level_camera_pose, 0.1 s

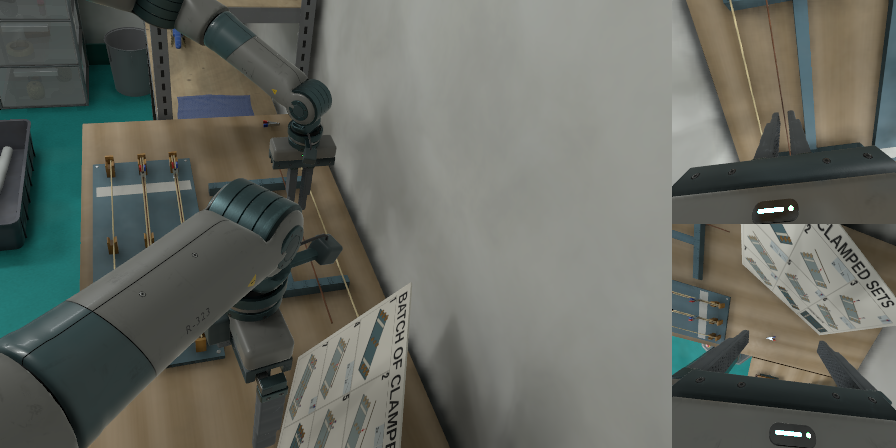R -24 615 357, 0 100 0, 41 0 -91, 128. L 29 860 952, 0 100 -1, -96 -1 -28, 15. Base. Camera 917, 9 69 72, 99 -14 0
R494654339500600500541500409128 L507715488500600499404499472015 B500500500

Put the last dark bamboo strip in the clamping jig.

L507716488500600500404500472015
